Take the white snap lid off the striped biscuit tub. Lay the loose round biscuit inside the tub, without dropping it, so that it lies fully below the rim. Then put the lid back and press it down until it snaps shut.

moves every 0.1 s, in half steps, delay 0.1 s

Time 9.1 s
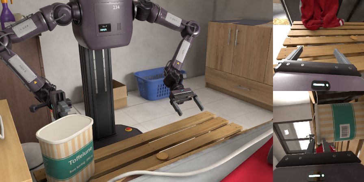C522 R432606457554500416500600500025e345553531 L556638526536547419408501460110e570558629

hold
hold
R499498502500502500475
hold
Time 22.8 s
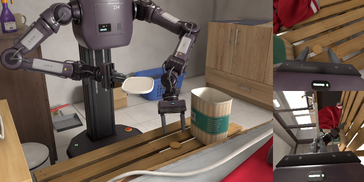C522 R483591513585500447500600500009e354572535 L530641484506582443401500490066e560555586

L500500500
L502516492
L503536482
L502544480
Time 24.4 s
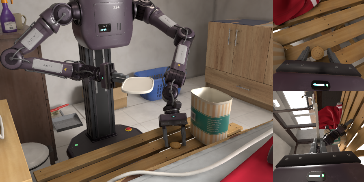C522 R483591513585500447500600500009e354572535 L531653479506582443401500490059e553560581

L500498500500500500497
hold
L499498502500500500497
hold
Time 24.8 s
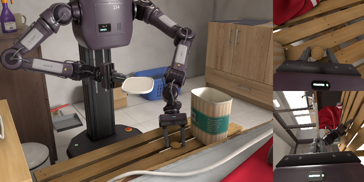C522 R483591513585500447500600500009e354572535 L531653478506582443401500490053e553560581

L501498502500500500497
hold
L499498502500500500497
hold
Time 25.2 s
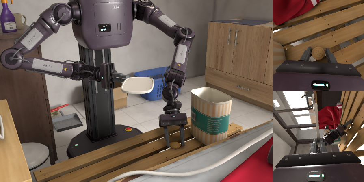C522 R483591513585500447500600500009e354572535 L531653479506582443401500490048e553560581

hold
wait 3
L502498501
hold
L501498502
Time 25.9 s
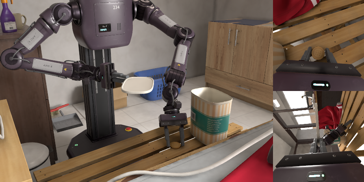C522 R483591513585500447500600500009e354572535 L531653478506582443401500490048e553560581

hold
hold
L500468500500502500500
L500434500501506498500
L499410496505518497500
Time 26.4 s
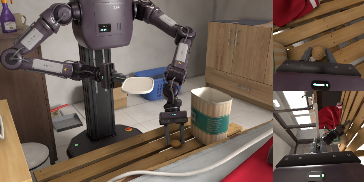C522 R483591513585500447500600500009e354572535 L531648478505582443400500491048e554559581

L498402493509530496500
L496396491510534495500
L496396493510534493500
L496394493512536493500
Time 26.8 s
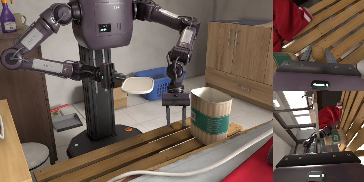C522 R483591513585500447500600500009e354572535 L531627477497585448401504513048e559547581

L498396493512536495500
L507406498512536495500
L517420507512536495500
L534442520510534495500
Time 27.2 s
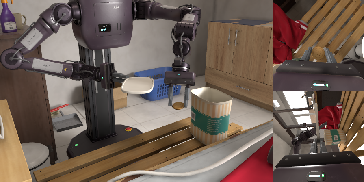C522 R483591513585500447500600500009e354572535 L532606475488590458409506540048e559533576

L553464534510534493500
L567482542510534493500
L572490546510536495500
L577494550510536495500
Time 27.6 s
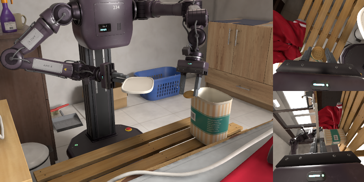C522 R483591513585500447500600500009e354572535 L544599483482593469423506563048e560525578

L577494552510534495500
L575494551512534493500e490470491
L575494549512534493500e480460482
L575492549510534493500e478460481
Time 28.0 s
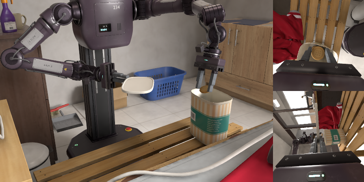C522 R483591514585500447500600500009e354572535 L561598494480596482443503582048e561519579

L572492546510532495500e477474479
L542494529505520497500
L512496510
L499500504
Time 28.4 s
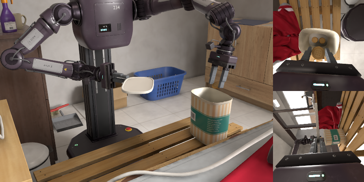C522 R483591514585500447500600500009e354572535 L573597501480598491459500591048e558513577

L497500503501500498500
hold
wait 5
L497500503
hold
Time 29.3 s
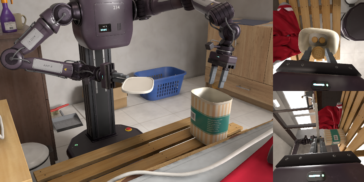C522 R483591513585500447500600500009e354572535 L573597501481598491459500591048e558513576

hold
hold
L460516507504500501500
L426536510506500502500
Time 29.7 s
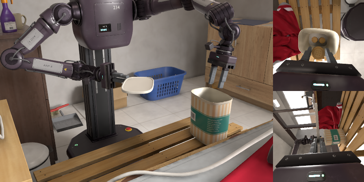C522 R483591513585500447500600500009e354572535 L572597501481598492459500591048e558513577

L440550507504500501500
L474560505
L491568502
L498570501499500502500
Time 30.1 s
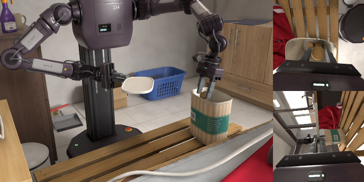C522 R483591514585500447500600500009e354572535 L561610502480598495460497591048e559517577

L501568502
L499568502500500500500
L499568502
L499566502
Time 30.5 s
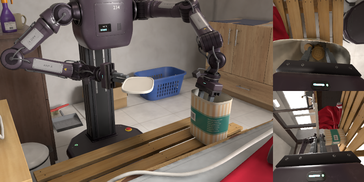C522 R483591514585500447500600500009e354572535 L561626502479598495460496591048e557527574

L499558502
L499550502
L499544502
L499540504
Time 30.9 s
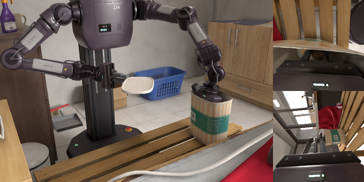C522 R483591513585500447500600500009e354572535 L562639502479598495460496591048e554535571

L499532504
L499522502
hold
L499502504500500500512
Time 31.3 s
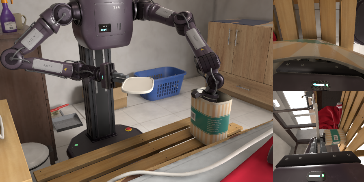C522 R483591513585500447500600500009e354572535 L561645502479598495460496591048e551541569

hold
L499498504
hold
L499498502
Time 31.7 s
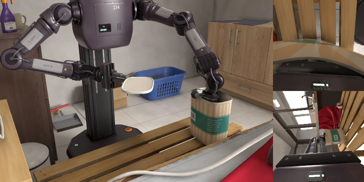C522 R483591513585500447500600500009e354572535 L561646502479598495460496591060e550541569

hold
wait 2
L499476504
L499450504
L499420502
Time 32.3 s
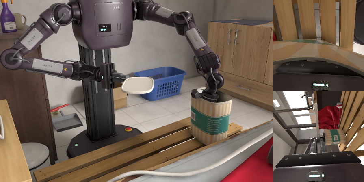C522 R483591513585500447500600500009e354572535 L561644502479598495460496591060e551539570

L499400504500500500460
L499392502500500500460
L499392502500500500460
L499392502
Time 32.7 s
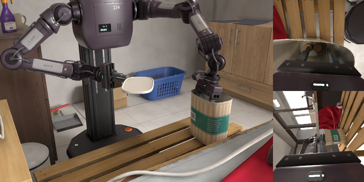C522 R483591514585500447500600500009e354572535 L562624502480598494460497591060e558526574

L499398502500498500500
L500420500499488504460
L502446499496480505464
L507466496492472506500
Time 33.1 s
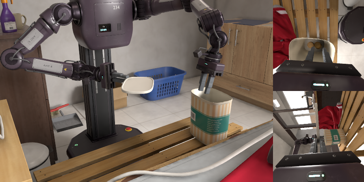C522 R483591514585500447500600500009e354572535 L562602502479598493456497590021e560514579

L508476494490468507500
L508482494491466508500
L506482493492464506500
L506480493490464505500
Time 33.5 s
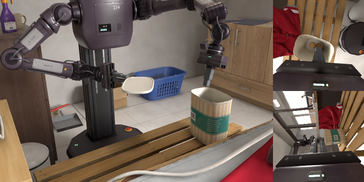C522 R483591514585500447500600500009e354572535 L564596501477596481436500577000e565515586

L508478494490466507500
L510480495490466507500
L509480492491466508500
L508480494491466508500
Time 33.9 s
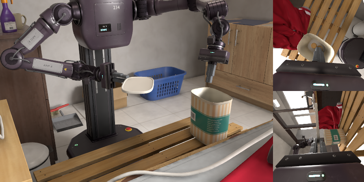C522 R483591514585500447500600500009e354572535 L566592499480593468418501557000e570517595

L508480494490468505500
L505488497495482503500
L500494500498494501500
hold
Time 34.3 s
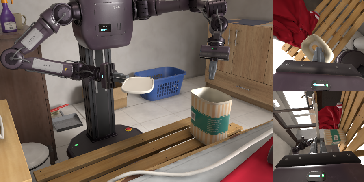C522 R483591514585500447500600500009e354572535 L567588497483590459407500538000e572518600

L499500502
hold
hold
R542504498500490500500
R585508494500480500500
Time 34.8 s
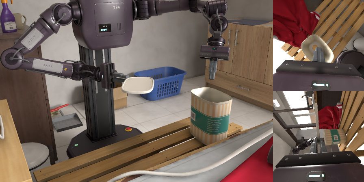C522 R483591514585500447500600500009e354572535 L567588497483590459407500537000e572518600

R600510492500476500500e563530464
R600512494500474500500
R600512494500474500500
R598510493500474500500
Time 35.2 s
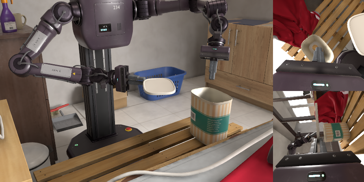C522 R504594512592499462500600500009e367579529 L568589497483590459407500537000e572518600

R597510495500476500500
R597510495499476502500
R598510493499474502500
R596510493502476501500
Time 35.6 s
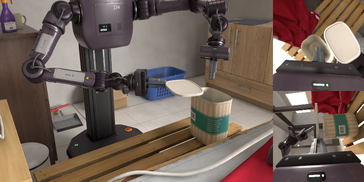C522 R527597510598499480501600499009e384583523 L568588497483590459407500537000e572518600

R583512495502480501500
R565516498500484500500
R544520500
R523520500
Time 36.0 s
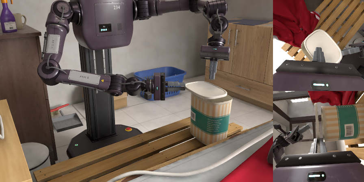C522 R545600509600499495501600500009e402583519 L568589497483590459407500537000e572518600

R508514500
hold
hold
hold
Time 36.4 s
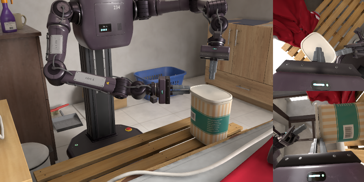C522 R549603509600500496500600500009e406584520 L568588497483590459407500537000e572518601

R498498501500498500500
hold
R504498501
R508500502
R505502504
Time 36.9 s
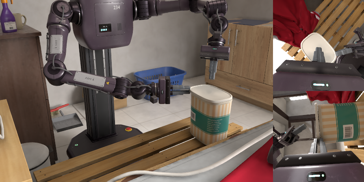C522 R549603509600500497500600500009e406584519 L568588497483590459407500537000e572518600

R501504502
R498504499
R496504499
R498504501
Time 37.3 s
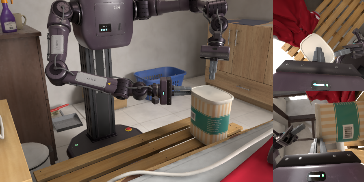C522 R550604509600500497500600500009e407584520 L568589497483590459407500537000e572518600

R498504501
hold
R498502501
hold
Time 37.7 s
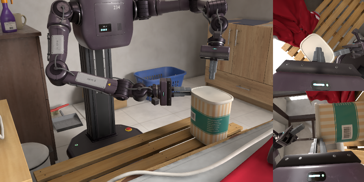C522 R550605509600499497501600499009e408585520 L568588497483590459407500537000e572518600

hold
L498530501
L498560499
L498562499
L498550499
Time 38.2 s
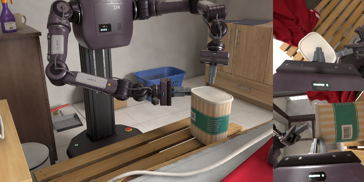C522 R550605509600499497501600499009e408585520 L568595497483590459407500537000e572521600

L496538499
L496526499
L496524499
L496532499
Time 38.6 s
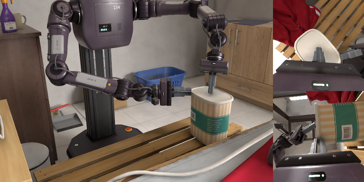C522 R550605509600499496501600500009e408585520 L567603497483589458407500537000e572525599

L496532499
L498530501
L498518501
L499502504
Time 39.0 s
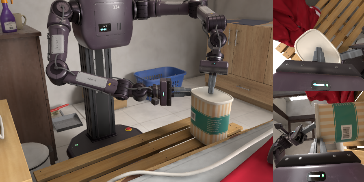C522 R550606509600500496500600500009e408585520 L567603497483589457407500537000e572525599

L500478506
R498498501 L501450511
R496490501 L500424513
R496480501 L502424515
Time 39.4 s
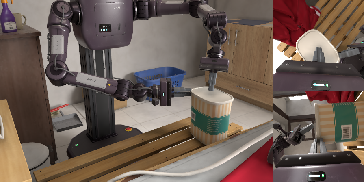C522 R550606509600499497501600500009e408585520 L568599497483590459407500537000e573523600

R498472499 L499452510
R500472500
R500482500 L498498499
hold
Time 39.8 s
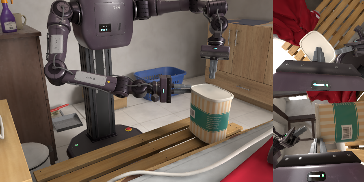C522 R550601509600501497499600500009e407584519 L568588499483590459407500537000e573519603

hold
R497496503
hold
hold
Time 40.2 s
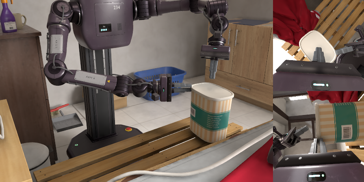C522 R550601509600500497500600500009e407584519 L569589499483590459407500537000e573519603

hold
R496496501 L496498499
hold
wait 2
R463498483499508498500 L489474518500500500540
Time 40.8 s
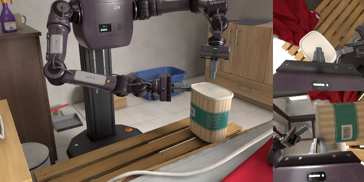C522 R550601509600500497500600500009e406584519 L568588499483590459407500537000e573519602

R427498466499516498500e437496500 L479448536
R412496460499520498500 L473438542
R415494463501520498500 L476446539
R416498461501520498500 L487470523
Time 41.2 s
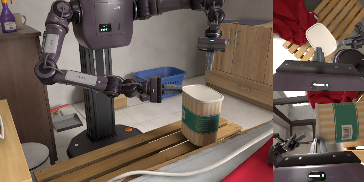C522 R538600503599500487500600500009e395583519 L565580505483589458407500537000e575516609

R416498459499522498500
R416500459499522498500
R416498461501520498500 L498498501
R415496463501520498500
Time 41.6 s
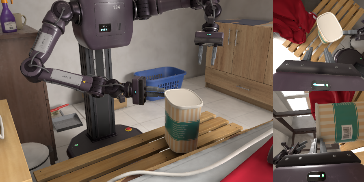C522 R519601494596500470500600500009e379581522 L564576508483590459407500537040e575515611

R416496461499520498500
R416498461499520498500e452472507
R416498461499520498500
R415498463498520499500
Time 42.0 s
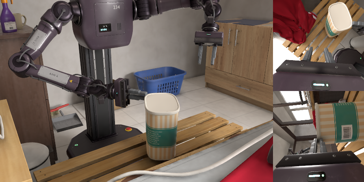C522 R500601485590500456500600500009e367575525 L563576508483590459407500537040e575515611

R415498463498522499500
R415498463499522498500
R416498461499520498500
R415496463498520499500
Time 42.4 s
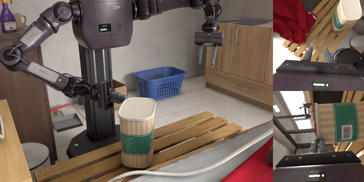C522 R481601477581500442500600500009e357568528 L563576508483590459407500537040e575515611

R415498463500520500500
R415498463501520498500
R415498463498522499500
R415498463498522499500
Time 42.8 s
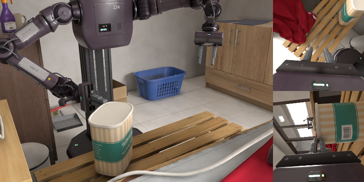C522 R462601468572500430500600501009e350561530 L563576508483590459407500537040e575515611

R415498465498520499500
R413498464498520499500
R418498466498520499500
R443506475498514499500
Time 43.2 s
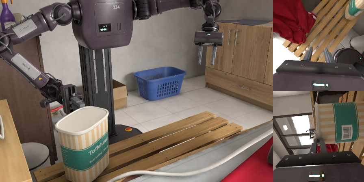C522 R442601459560500420500600500009e345553531 L563576508483590459407500537040e575515611

R468514487498508499500
R485520495
R494522500e507514498
R499514502
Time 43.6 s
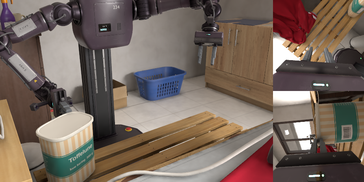C522 R434604455554500416500600500009e345553531 L563576508483590459407500537040e575515611

hold
R499500502502500501500
hold
R499500502
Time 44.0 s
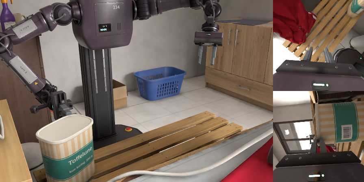C522 R433606455554499416500600499009e346555531 L563576508483590459407500537040e575515611

hold
hold
L501500502
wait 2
L499498502
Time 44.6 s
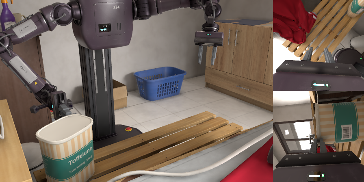C522 R433606455554499416500600499009e346554531 L564576508483590459407500537040e575515611

hold
R499500502502500501516
hold
hold
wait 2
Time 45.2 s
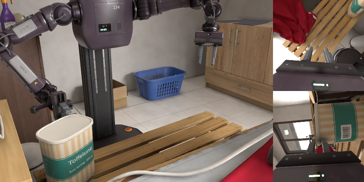C522 R433606455554500416500600500025e346554531 L564576508483590459407500537040e575515611

hold
R495498511
R484498525
R474492540500500500516
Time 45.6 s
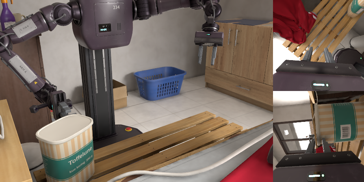C522 R432606457554500416500600500025e345554531 L564576508483590459407500537040e575515611

R465482556
R460478565
R457478569
R468480553
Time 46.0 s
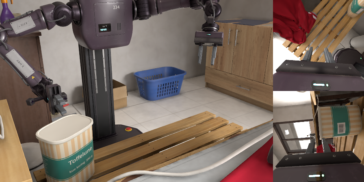C522 R424602469554501416500600501030e342546532 L563576508483590459407500537040e575515611

R486490525
hold
hold
hold
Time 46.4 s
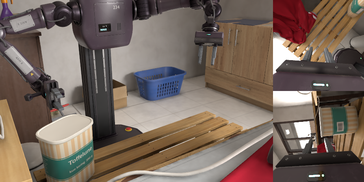C522 R421601474554500416500600500041e341542532 L564576508483590459407500537040e575515611

hold
hold
R499498502
hold
R501498502
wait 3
